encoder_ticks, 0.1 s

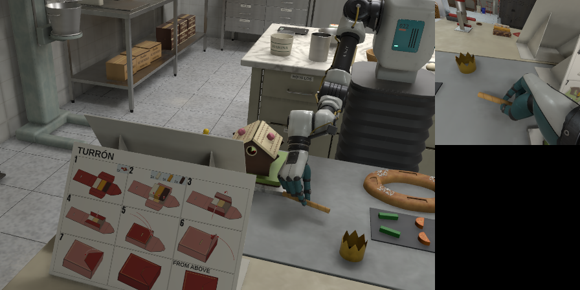R joints 37 5 64 13 -58 24, 668 -240 40, 15 38 -91, 94 -35 0, 1, tips 15 34 124, 16 56 126, 6 44 65, -10 41 57, -21 41 52. Torso joints 429. Base. Camera 1727 -213 730, -86 -23 -46, -29 96 5
2469,2109,2772,2192,1392,2326,1,15,34,124,16,56,126,6,44,65,-10,41,57,-21,41,52,429,0,0,2048

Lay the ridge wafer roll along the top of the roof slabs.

2418,2104,2924,2133,1298,2415,0,16,45,121,17,45,122,6,45,64,-11,42,56,-21,41,52,429,0,0,2048
